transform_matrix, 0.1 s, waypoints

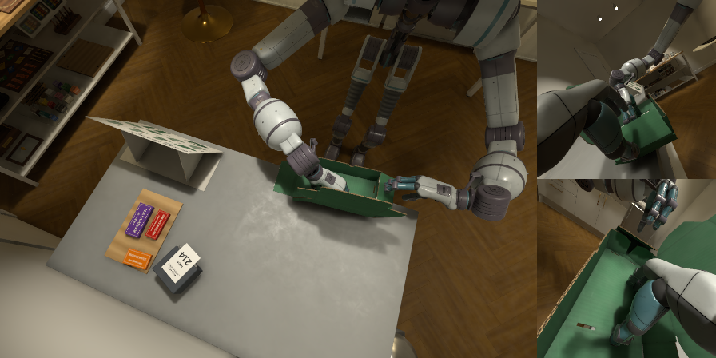R 674 -71 872, 1 2 -100, 8 100 2, 107, tips 22 -5 154, 29 124 155, 6 122 154. L 632 148 979, 6 -56 -83, -9 83 -56, 75, tips 21 -10 153, 30 -106 155, 6 -106 154. Base. Camera 1076 -120 1893, -34 -18 -93, -36 93 -5
right matrix: -0.997 0.075 0.010 0.674 0.075 0.997 0.016 -0.071 -0.009 0.017 -1.000 0.872; gripper: 0.107; thumb: 0.022 -0.005 0.154; index: 0.029 0.124 0.155; middle: 0.006 0.122 0.154
left matrix: -0.995 -0.085 0.060 0.632 -0.104 0.825 -0.555 0.148 -0.002 -0.558 -0.830 0.979; gripper: 0.075; thumb: 0.021 -0.010 0.153; index: 0.030 -0.106 0.155; middle: 0.006 -0.106 0.154
base: 0.000 0.000 0.000

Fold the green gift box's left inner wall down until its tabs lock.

right matrix: -0.998 0.069 0.006 0.673 0.069 0.997 0.022 -0.073 -0.004 0.023 -1.000 0.861; gripper: 0.103; thumb: 0.020 -0.002 0.155; index: 0.029 0.124 0.154; middle: 0.006 0.121 0.155
left matrix: -0.995 -0.070 0.069 0.637 -0.098 0.738 -0.668 0.156 -0.004 -0.672 -0.741 0.980; gripper: 0.077; middle: 0.006 -0.107 0.154
